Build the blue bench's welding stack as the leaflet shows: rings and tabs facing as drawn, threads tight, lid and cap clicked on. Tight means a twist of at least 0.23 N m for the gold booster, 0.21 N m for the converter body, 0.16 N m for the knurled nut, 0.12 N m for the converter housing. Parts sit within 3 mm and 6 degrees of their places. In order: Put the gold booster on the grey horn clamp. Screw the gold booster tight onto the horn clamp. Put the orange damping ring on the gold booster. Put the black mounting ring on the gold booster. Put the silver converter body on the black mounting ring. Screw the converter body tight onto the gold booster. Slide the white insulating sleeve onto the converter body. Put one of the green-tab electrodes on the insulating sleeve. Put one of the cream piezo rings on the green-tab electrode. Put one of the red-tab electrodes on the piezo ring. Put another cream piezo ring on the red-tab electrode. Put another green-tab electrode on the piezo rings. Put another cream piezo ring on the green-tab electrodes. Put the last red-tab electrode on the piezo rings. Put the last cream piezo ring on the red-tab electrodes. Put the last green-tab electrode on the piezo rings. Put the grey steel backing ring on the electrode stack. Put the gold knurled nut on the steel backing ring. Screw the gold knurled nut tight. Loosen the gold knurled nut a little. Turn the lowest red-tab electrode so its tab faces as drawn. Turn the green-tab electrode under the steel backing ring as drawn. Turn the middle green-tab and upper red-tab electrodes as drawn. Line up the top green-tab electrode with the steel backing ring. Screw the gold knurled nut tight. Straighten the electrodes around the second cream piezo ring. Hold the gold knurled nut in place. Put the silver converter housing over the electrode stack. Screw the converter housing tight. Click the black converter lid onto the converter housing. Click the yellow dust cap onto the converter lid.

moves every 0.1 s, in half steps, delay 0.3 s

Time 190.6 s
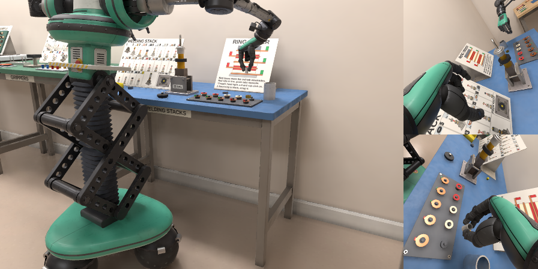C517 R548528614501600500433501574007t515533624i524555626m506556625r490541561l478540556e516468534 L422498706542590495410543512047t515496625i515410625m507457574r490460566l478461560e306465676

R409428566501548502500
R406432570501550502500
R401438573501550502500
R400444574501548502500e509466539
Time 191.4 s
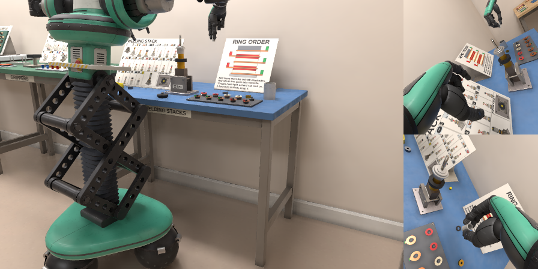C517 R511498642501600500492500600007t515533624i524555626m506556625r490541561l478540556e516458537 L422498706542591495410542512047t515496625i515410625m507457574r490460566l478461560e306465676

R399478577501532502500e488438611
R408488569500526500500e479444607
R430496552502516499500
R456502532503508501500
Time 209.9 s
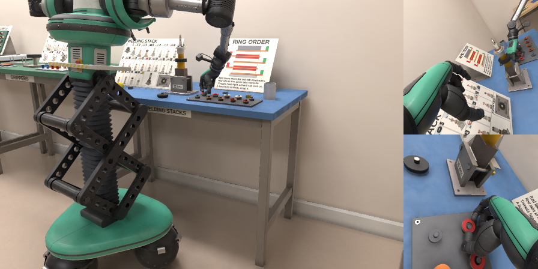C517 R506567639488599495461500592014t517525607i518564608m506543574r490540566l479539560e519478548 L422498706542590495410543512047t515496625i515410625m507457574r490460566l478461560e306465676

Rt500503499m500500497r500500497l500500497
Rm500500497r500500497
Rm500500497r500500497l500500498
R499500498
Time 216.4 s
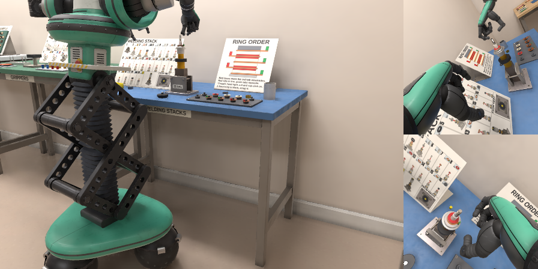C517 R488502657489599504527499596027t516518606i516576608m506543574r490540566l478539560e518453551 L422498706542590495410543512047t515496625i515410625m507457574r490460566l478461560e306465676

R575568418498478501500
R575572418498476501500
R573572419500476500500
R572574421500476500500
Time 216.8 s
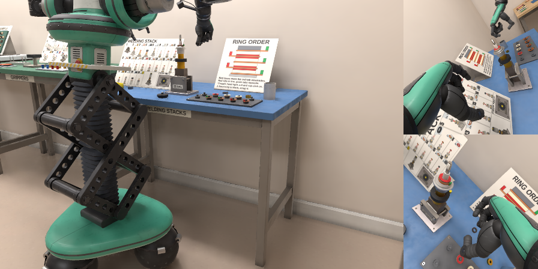C517 R502514641488599502515500599027t516518606i516576608m506543574r490540566l478539560e516462534 L422498706542590495410543512047t515496625i515410625m507457574r490460566l478461560e306465676

R572578421500476500500
R572578421500478500500
R571580422500478500500
R567582424500480500500
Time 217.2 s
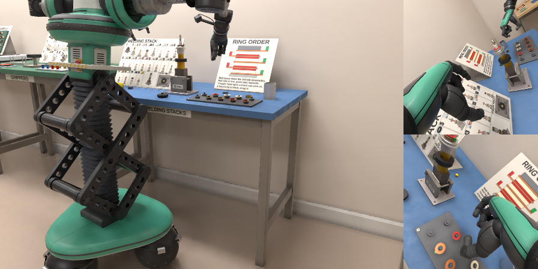C517 R517529624487599500498500600027t516518606i516576608m506543574r490540566l478539560e510469520 L422498706542590495410543512047t515496625i515410625m507457574r490460566l478461560e306465676

R561584433499484498500
R552580442499488498500
R536562463499492498500
R519544480
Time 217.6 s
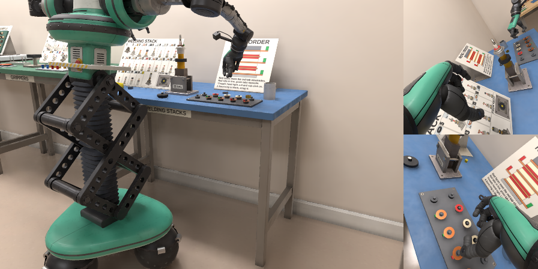C517 R532548607486599498483500598027t516518606i516576608m506543574r490540566l478539560e507472517 L422498706542590495410543512047t515496625i515410625m507457574r490460566l478461560e306465676

R506522494499498498500
hold
hold
hold
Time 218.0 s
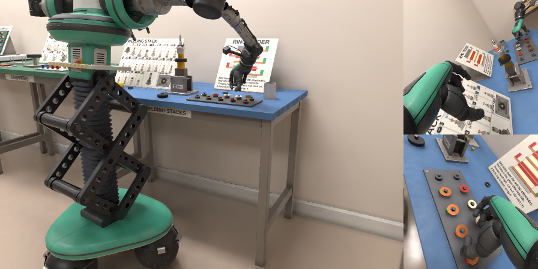C517 R537558601487599497479500598027t516518606i516576608m506543574r490540566l478539560e509472520 L422498706542591495410543512047t515496625i515410625m507457574r490460566l478461560e306465676

R500508500t501505500i501495500
R500520500
R500534500
R500542500t500499500
R499536498t500501499i500497499m500500498r500500498l501500498
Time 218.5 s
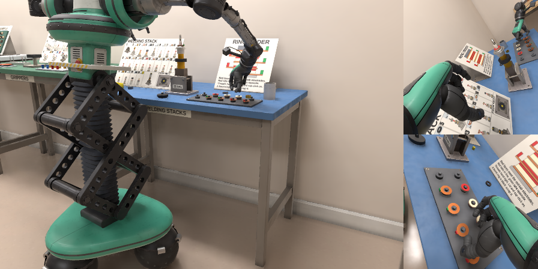C517 R537560601487599497479500598023t516520606i517573608m506543574r490540566l478539560e510472521 L422498706542590495410543512047t515496625i515410625m507457574r490460566l478461560e306465676

R499522498t500501500i500497500m500500501r500500501l501500500
R500510500t500504500i500495500m500500501r500500501
Rt500504501i500496501r500500501l500500501
Rt501504500i501495500
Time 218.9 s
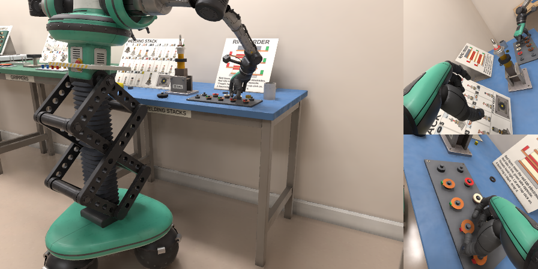C517 R537567601487599497478501598019t517522606i517570607m506544573r490540565l479539559e511473524 L422498706542591495410543512047t515496625i515410625m507457574r490460566l478461560e306465676

Rt500499500i500499500
Rt500501499i500498499m500500498r500500498l500500499
Rt500503498i500497498m500500497r500500497l500500497
Rt500504499i500496499m500500497r500500497l501500497
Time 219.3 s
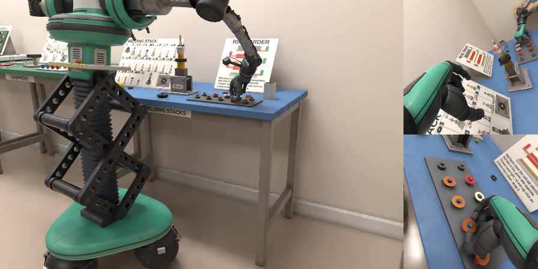C517 R537568601487599497479501598015t517525607i517566608m506543574r490540566l479539560e512473524 L422498706542590495410543512047t515496625i515410625m507457574r490460566l478461560e306465676

Ri501496499m500500497r500500497
Rm500500497r500500497l501501497
Rm500500497r500500497
R500500500m500500497r500500497l500500498
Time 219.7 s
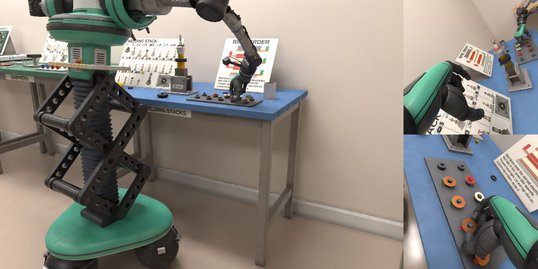C517 R537568601487599497479500598014t517525607i517566607m506543571r490540563l479539557e512473524 L422498706542590495410543512047t515496625i515410625m507457574r490460566l478461560e306465676

R500492500m500500497l500501498
R500482500
R501460502m500501498r500501499l500501499
R499436505
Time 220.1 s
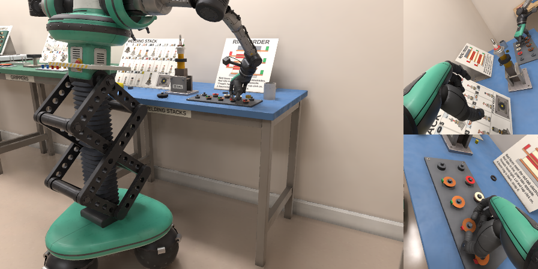C517 R537568601487599497479500598014t517526607i518566608m506544568r490540560l479540554e512473524 L422498706542590495410543512047t515496625i515410625m507457574r490460566l478461560e306465676

R492404518500510500500
R485382534501524502500r499501499
R475376553501536502500
R467382567498546501500
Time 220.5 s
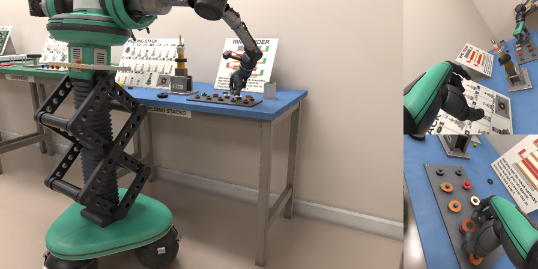C517 R537558602487599497479500598014t517526607i518566608m506545565r490541559l479541553e509472519 L422498706542590495410543512047t515496625i515410625m507457574r490460566l478461560e306465676

R458392580498556501500
R450400586499562503500
R443410589501562502500
R439418586500564500500
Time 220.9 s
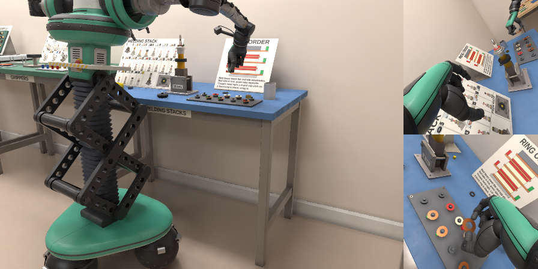C517 R532533614487599500507501600014t517526607i518566608m506545565r490542558l479541553e506470514 L422498706542590495410543512047t515496625i515410625m507457574r490460566l478461560e306465676

R432424586500566500500
R425426590500568500500e548460606 Le500502500
R416430590500568500500e547444637
R410432589502568499500e532434664
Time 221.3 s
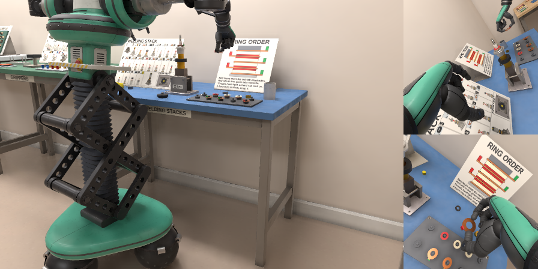C517 R522517629488599505544501590014t517526607i518566608m506545565r490542558l479541553e510468520 L422498706542591495410542512047t515496625i515410625m507457574r490460566l478461560e306465676

R401442585500564500500e511438679
R396446583500560500500e486436684
R392462576500550500500e462442674
R393478566500540500500
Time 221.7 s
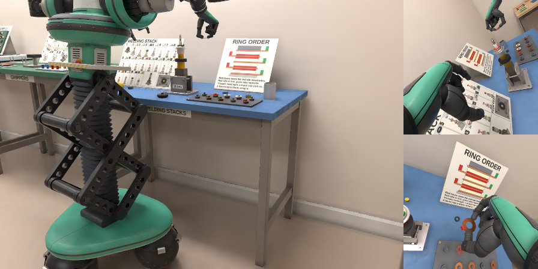C517 R505502648492599511580500560014t517526607i518566608m506545565r490542558l479541553e518459547 L422498706542591495410542512047t515496625i515410625m507457574r490460566l478461560e306465676

R418502545500526500500
R451522524500514500500
R483524507
hold
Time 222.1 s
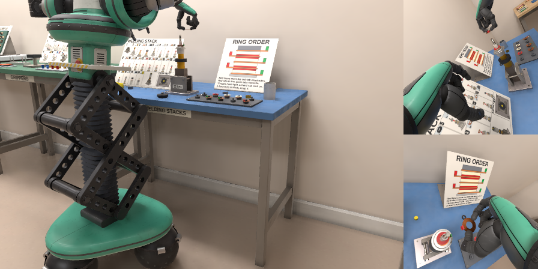C517 R481494665497599514597499525014t517526607i518565608m506545565r490542558l479541553e510447587 L422498706542591495410542512047t515496625i515410625m507457574r490460566l478461560e306466676

hold
hold
R497510502499496503500
R497522502498494504500
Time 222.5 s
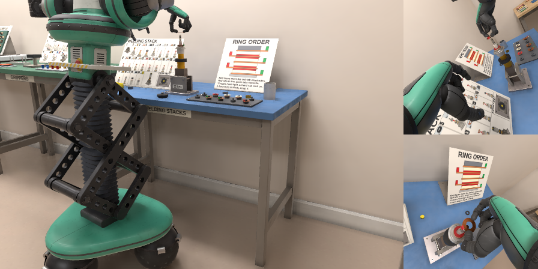C517 R477497667497599514598499521014t517526607i518565608m506545565r490542558l479541553e509448590 L422498706542591495410542512047t515496625i515410625m507457574r490460566l478461560e306466676

R500536500
R502544499
R499540498
R500526500
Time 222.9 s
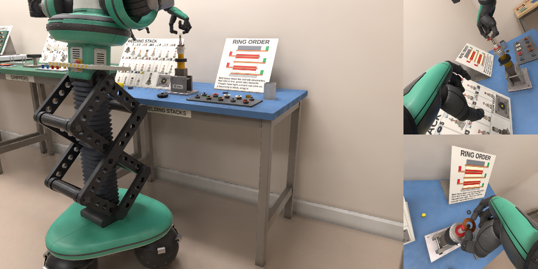C517 R477500667496599513597501524014t517526607i518565608m506545565r490542558l479541553e509450590 L422498706542590495410543512047t515496625i515410625m507457574r490460566l478461560e306466676

R500512500
hold
hold
hold
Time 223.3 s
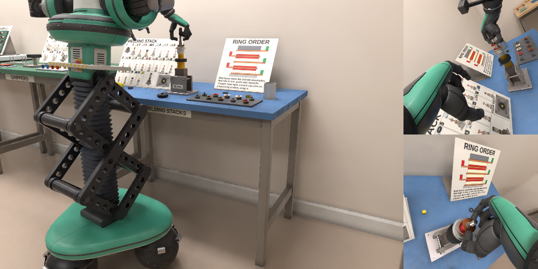C517 R477507667495599513597501524014t517526607i518565608m506545565r490542558l479541553e510453591 L422498706542590495410543512047t515496625i515410625m507457574r490460566l478461560e306466676

R500506500e498496501
R500514500
R500518500
R499516498i500497499
R499510498t500501500i500499500
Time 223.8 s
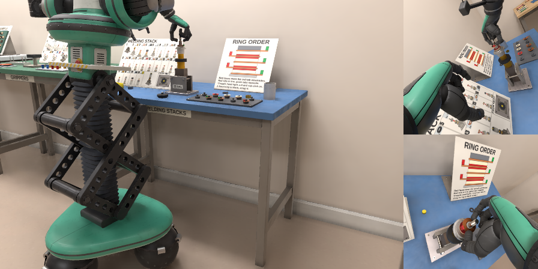C517 R477509667495599513597501524014t517526607i518565608m506545565r490542558l479541553e510453591 L422498706542590495410543512047t515496625i515410625m507457574r490460566l478461560e306465676

Rt500499500i500501500
Rt500498500
Rt500497500i500502500
Rt500497500i500503500
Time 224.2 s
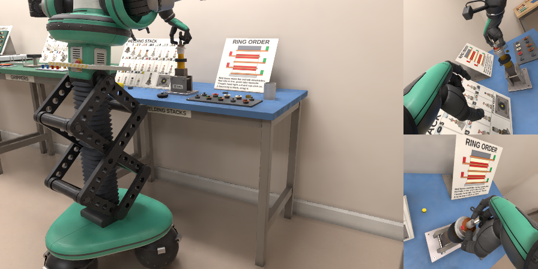C517 R477511667495599513597501524013t517527607i518566608m506545565r490542558l479541553e510454591 L422498706542591495410543512047t515496625i515410625m507457574r490460566l478461560e306466676

Rt500497500i500505500
hold
Ri499503500m500499504r500499502l500499502
Ri499501500m500500506r500499504l500499504
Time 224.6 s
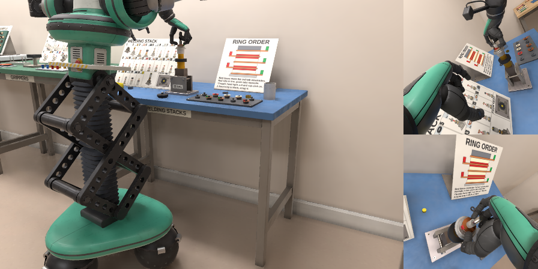C517 R477511667495599513597501524018t517523607i518568608m506545565r490542558l479541553e510454591 L422498706542590495410543512047t515496625i515410625m507457574r490460566l478461560e306466676

Rm500499507
Rm500500505l500500503
Rr500500502
Rm500500502l500500502
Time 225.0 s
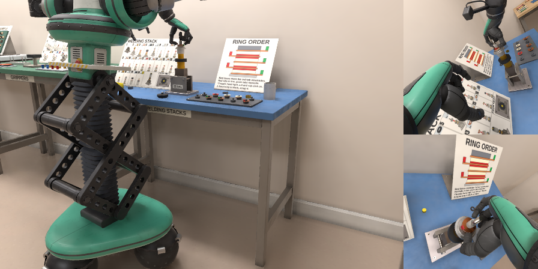C517 R477511667495599513597501524021t517522607i517572608m506544570r490540561l478540555e510454591 L422498706542590495410543512047t515496625i515410625m507457574r490460566l478461560e306466676

Rr500500502
R500496500r500500502l501500501
R500482500r500500502
R500466500l501499501
R502448496r500500501
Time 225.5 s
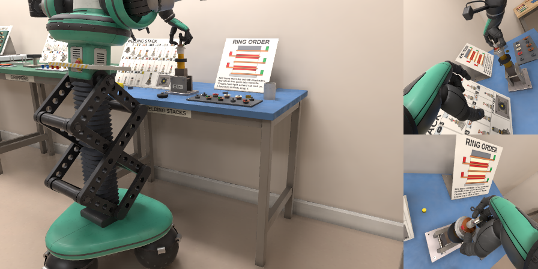C517 R477511667495599513597501524021t517522607i517572608m506543574r490540564l478540558e510454591 L422498706542590495410543512047t515496625i515410625m507457574r490460566l478461560e306466676

R511442491500498500500t499498500i499503500
R535466473500492500500t499497500e520486447
R558504453500482500500e535506413
R575540438500468500500i500501500e545528377
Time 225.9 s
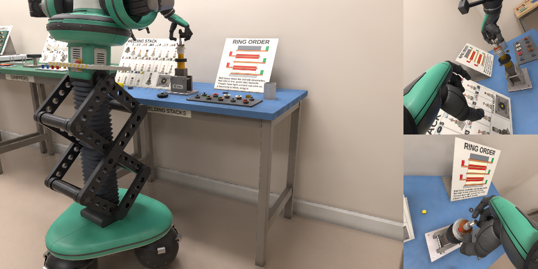C517 R477504667495599513597501524021t517521607i517572608m506543574r490540566l479539560e510451589 L422498706542590495410543512047t515496625i515410625m507457574r490460566l478461560e306466676

R584560433500454500500
R586572432500444500500
R582576434501436502500
R580580435501430502500
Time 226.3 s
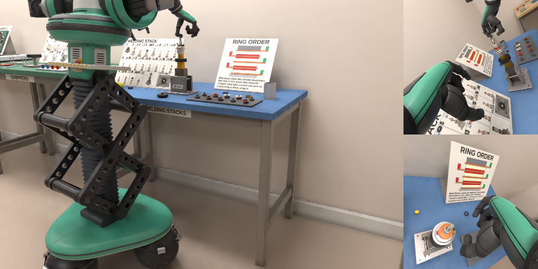C517 R490506657494599512592501540025t516519607i516575608m506543574r490540566l479539560e518455566 L422498706542590495410543512047t515496625i515410625m507457574r490460566l478461560e306466676

R579580436502430499500
R574580441502432499500
R570578446503436501500
R569576451503442501500
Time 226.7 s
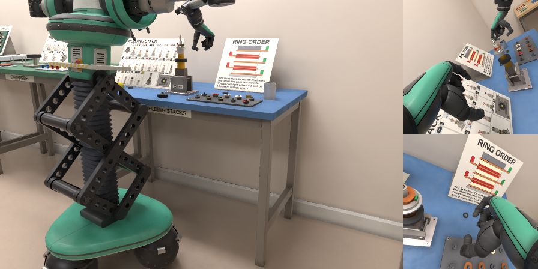C517 R506522644489599507564502577026t516519607i516575608m506543574r490540566l479539560e516467535 L422498706542590495410543512047t515496625i515410625m507457574r490460566l478461560e306466676

R567576452503446501500
R563580452502450499500
R559584454502456499500
R548576463502466499500
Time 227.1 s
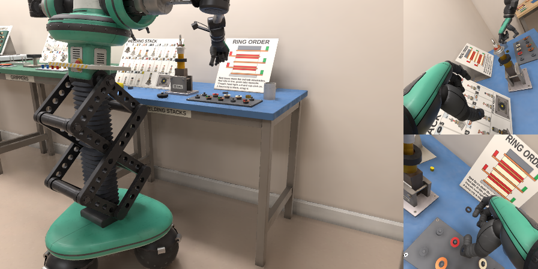C517 R519536633487599503530501595026t516519607i516575608m506543574r490540566l479539560e513470526 L422498706542590495410543512047t515496625i515410625m507457574r490460566l478461560e306466676

R529556479502480499500
R513534490e506502515
hold
hold
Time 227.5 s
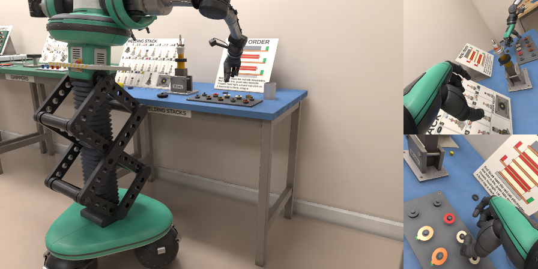C517 R531553624486599499500500600026t516519607i516575608m506543574r490540566l479539560e514473528 L422498706542590495410543512047t515496625i515410625m507457574r490460566l478461560e306466676

R499500498
hold
R500504500t501505500i501495500
R500514500t500503499i500497499m500500499r500500499l500500499
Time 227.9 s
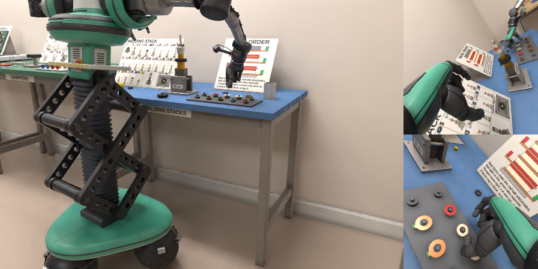C517 R532557623486599499496500600026t516519607i516575608m506543574r490540566l479539560e514473530 L422498706542590495410543512047t515496625i515410625m507457574r490460566l478461560e306465676

R500526500t500501500i500498500m500501500r500500501l500501500
R500538500500498500500t500498500i500499500m500501500r500500501l500501500
R500540500t500501499i500497499m500500499r500500499l500500499
R500530500t500502500i500499500m500499500r500500499l500499500
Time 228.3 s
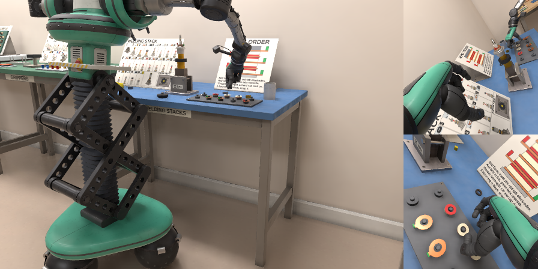C517 R533559623486599499496500600021t517522606i517572607m506543574r490540565l479539559e515473531 L422498706542590495410543512047t515496625i515410625m507457574r490460566l478461560e306465676

R500518500t500501500i500498500
Rt500501501m500500501r500500501
Rt501504500i501495500
Rt501505500
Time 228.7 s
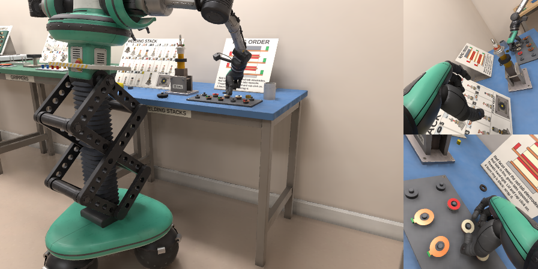C517 R532566623486599499495500600020t516522606i517570607m506543574r490540565l478539559e515475534 L422498706542591495410543512047t515496625i515410625m507457574r490460566l478461560e306465676

Ri501495500
Ri500495500
Rt500500499i500498499m500500499r500500499
Rt500503498i500497498m500500497r500500497l501501498
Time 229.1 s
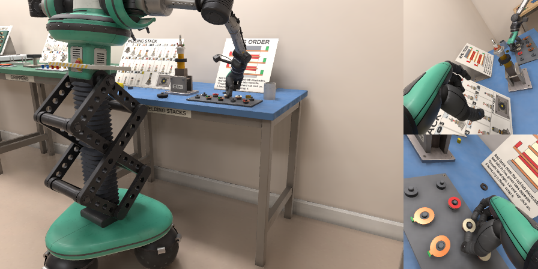C517 R533567623486599499495500600014t517526607i518566608m506544574r490540566l478539559e515476534 L422498706542590495410543512047t515496625i515410625m507457574r490460566l478461560e306465676

hold
Rt500504499i501496499m500500497r500500497l501501497
Ri501495499m500500497r500500497
Rm500500497r500500497l500500498
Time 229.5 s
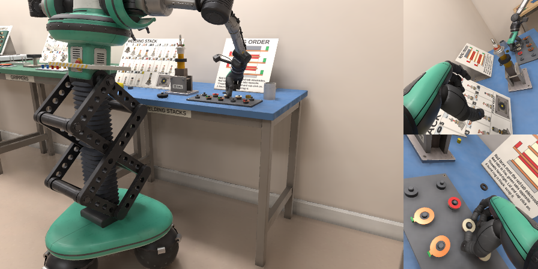C517 R533567623486599499495500600013t518526607i517566607m506544572r490540564l479539558e515476534 L422498706542590495410543512047t515496625i515410625m507457574r490460566l478461560e306465676

Rm500500497r500500497l500500498
R500498500
R500490500m500500497r500501498l500501498
R498474501
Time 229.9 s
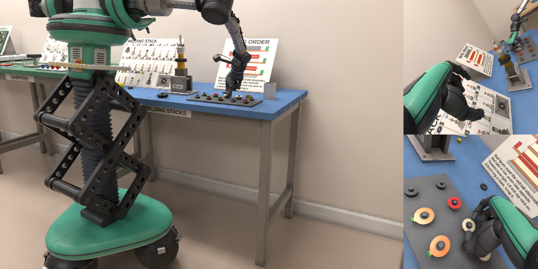C517 R533567623486599499495500600013t518526607i518565608m506544568r490540560l479540555e515476534 L422498706542590495410543512047t515496625i515410625m507457574r490460566l478461560e306465676

R498450501
R493422504500502500500m500501499r500501499l500501499
R485392513500504500500
R472374523500508500500
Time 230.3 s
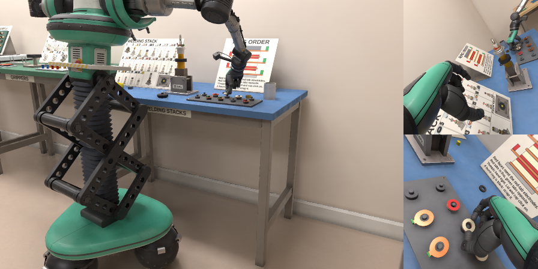C517 R532563623487599499495500600013t518526607i518565608m506544565r490541559l478541553e515475533 L422498706542591495410543512047t515496625i515410625m507457574r490460566l478461560e306465676

R457372534500512500500
R444378544500514500500
R436384553498514501500
R428392560499516503500e515474530
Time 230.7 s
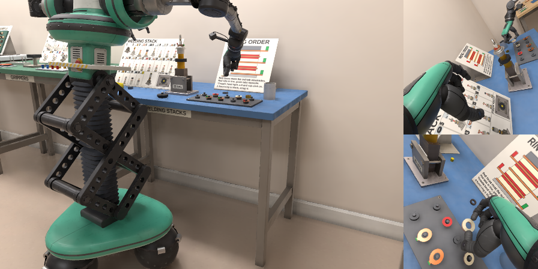C517 R528541626487599500500500600014t518526607i518565608m506545565r490542558l478542552e513471526 L422498706542590495410543512047t515496625i515410625m507457574r490460566l478461560e306465676

R421400567499518503500e520468546
R415408570500518500500e521464557
R411416570500516500500e523460572
R408418574501516502500e517452585
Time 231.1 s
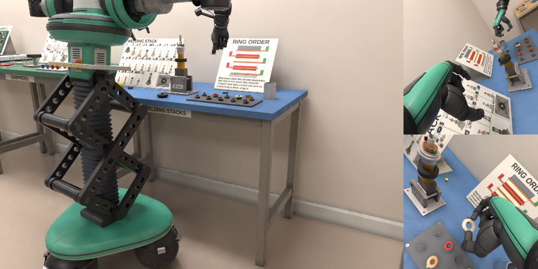C517 R513515639487599502512500599014t518526607i518565608m506545565r490542558l478542552e514465530 L422498706542591495410543512047t515496625i515410625m507457574r490460566l478461560e306465676

R406426577501516502500e511448600
R404440578500514500500e504446606
R408460576500512500500e495450607
R425484562
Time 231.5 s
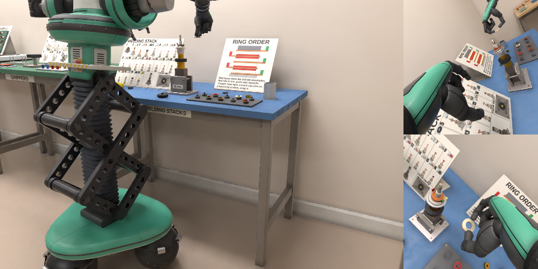C517 R494498655487599504524500597014t518526607i518565608m506545565r490542558l478542552e518456547 L422498706542591495410542512047t515496625i515410625m507457574r490460566l478461560e306466676

R453510539501504502500
R479522516
R495516503
hold
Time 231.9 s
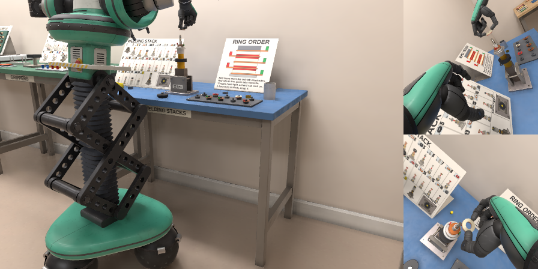C517 R479494667487599504529500596014t518526607i518565608m506545565r490542558l478542552e517449565 L422498706542590495410543512047t515496625i515410625m507457574r490460566l478461560e306466676

hold
hold
R500510500503500498500
R499522498
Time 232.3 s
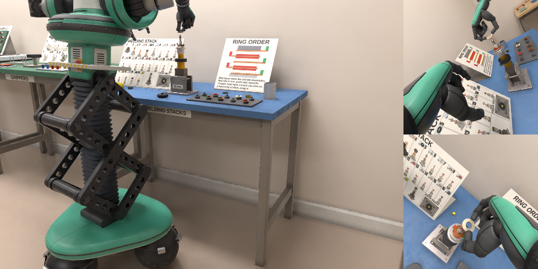C517 R478496668487599505530500595014t518526607i518565608m506545565r490542558l478542552e517450566 L422498706542591495410543512047t515496625i515410625m507457574r490460566l478461560e306466676

R499536498
R499544498502500499500
R500540500
R500528500
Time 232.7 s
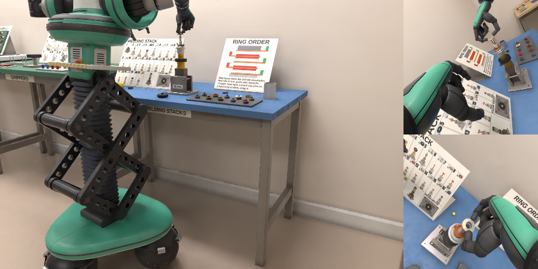C517 R478500668488599506530498595014t518526607i518565608m506545565r490542558l478542552e517451566 L422498706542590495410543512047t515496625i515410625m507457574r490460566l478461560e306466676

R500512500
hold
hold
R500506500
